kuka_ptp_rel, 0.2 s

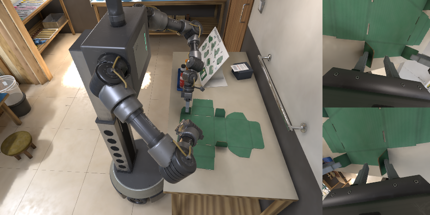R joints 57 35 -105 111 -38 -24 147, 352 -94 847, 0 47 -88, 0 -88 -47, 45. L joints 60 36 -110 112 -33 -23 147, 352 105 848, 0 -47 -88, 0 -88 47, 46. Torso joints 876. Base. Camera 368 -776 1821, -14 66 -74, 99 15 -5

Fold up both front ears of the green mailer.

R: PTP_REL {A1 0.46, A2 -5.22, A3 -1.21, A4 -2.60, A5 -1.82, A6 -1.93, A7 3.78}
R: GRIP(45.0)
L: PTP_REL {A1 -0.24, A2 -5.08, A3 -0.11, A4 -2.25, A5 -2.54, A6 -2.47, A7 3.76}
L: GRIP(45.5)
SET_torso({t1 0.9})
